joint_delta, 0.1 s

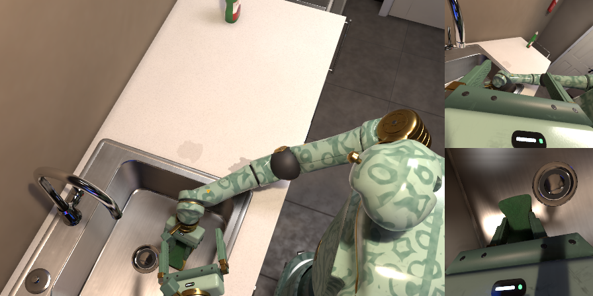R joints 57 -8 -61 41 -139 69 -66, 532 100 768, 6 46 -89, 99 -12 0, 41. L joints 37 64 -10 131 -88 55 -17, 432 171 1210, 43 -87 -23, -84 -48 26, 110. Torso joints 338. Camera 270 412 2131, 17 -45 -88, -93 -36 0

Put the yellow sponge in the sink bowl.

R500502500502500500500540
